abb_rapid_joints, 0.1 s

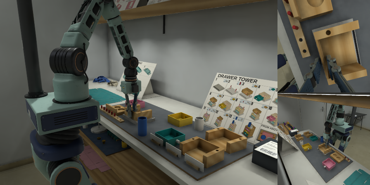R joints -36 36 -16 125 27 21 -91, 392 145 59, 2 1 -100, 100 -1 2, 19. Torso joints 405. Base. Camera -213 -849 466, 53 81 -24, 83 -55 -1
MoveAbsJ [-36.0,35.8,-16.2,125.2,26.6,21.2,-91.5], vmax, fine, tool0;
g_MoveTo 19.0;
Set_torso [404.7];
Set_base [0.0,0.0,0.0];

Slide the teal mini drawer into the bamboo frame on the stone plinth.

MoveAbsJ [-37.0,34.4,-17.2,125.5,25.8,22.4,-90.7], vmax, fine, tool0;
Set_base [-0.2,0.2,0.0];
